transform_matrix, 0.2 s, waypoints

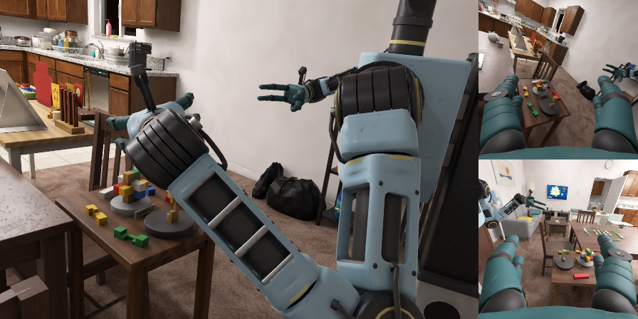R 376 -311 1123, 31 95 -7, 95 -30 9, 112, tips 19 -66 131, 19 66 131, -19 66 131, -19 -66 131. L 406 269 1125, 65 -76 -7, -69 -63 36, 112, tips 19 66 131, 19 -66 131, -19 -66 131, -19 66 131. Base. Camera 54 741 1251, 36 -88 -30, -91 -41 11
right matrix: -0.060 0.949 0.309 0.376 0.094 -0.302 0.948 -0.311 0.994 0.086 -0.071 1.123; gripper: 0.112; thumb: 0.019 -0.066 0.131; index: 0.019 0.066 0.131; middle: -0.019 0.066 0.131; ring: -0.019 -0.066 0.131
left matrix: 0.314 -0.694 0.648 0.406 0.183 -0.626 -0.758 0.269 0.931 0.357 -0.070 1.125; gripper: 0.112; thumb: 0.019 0.066 0.131; index: 0.019 -0.066 0.131; middle: -0.019 -0.066 0.131; ring: -0.019 0.066 0.131
base: 0.000 0.000 0.000

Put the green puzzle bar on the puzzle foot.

right matrix: -0.060 0.949 0.308 0.377 0.093 -0.302 0.949 -0.312 0.994 0.086 -0.070 1.123
left matrix: 0.314 -0.693 0.648 0.406 0.182 -0.626 -0.758 0.268 0.932 0.356 -0.071 1.125
base: 0.006 -0.022 0.080
